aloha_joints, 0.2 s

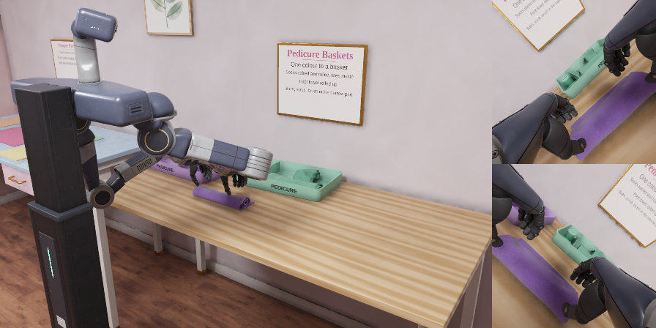R joints 39 69 -108 97 15 -54 77, 553 -91 85, 23 3 -97, 96 17 23, 44, tips 15 17 124, 21 76 125, 4 76 125, -13 77 122, -28 79 109. L joints -10 15 -8 96 -5 -61 8, 554 71 85, 23 -4 -97, -95 18 -24, 44, tips 15 -17 125, 21 -76 126, 4 -76 125, -12 -77 122, -27 -79 109. Torso joints 607. Base. Camera -721 -1155 751, 75 58 -32, 61 -79 -2
[-0.169, 0.265, -0.143, 1.678, -0.082, -1.060, 0.144, 0.46, 0.015, -0.017, 0.125, 0.021, -0.076, 0.126, 0.004, -0.076, 0.125, -0.012, -0.077, 0.122, -0.027, -0.079, 0.109, 0.689, 1.196, -1.881, 1.698, 0.259, -0.945, 1.342, 0.46, 0.015, 0.017, 0.124, 0.021, 0.076, 0.125, 0.004, 0.076, 0.125, -0.013, 0.077, 0.122, -0.028, 0.079, 0.109, 0.607, 0.000, 0.000, 0.000]

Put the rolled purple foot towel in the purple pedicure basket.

[-0.172, 0.234, -0.146, 1.702, -0.103, -1.025, 0.150, 0.46, 0.015, -0.017, 0.125, 0.021, -0.076, 0.126, 0.004, -0.076, 0.125, -0.012, -0.077, 0.121, -0.027, -0.079, 0.109, 0.702, 1.186, -1.901, 1.721, 0.197, -0.952, 1.383, 0.46, 0.015, 0.017, 0.124, 0.021, 0.076, 0.125, 0.004, 0.076, 0.125, -0.013, 0.077, 0.122, -0.028, 0.079, 0.109, 0.606, 0.000, 0.000, 0.000]
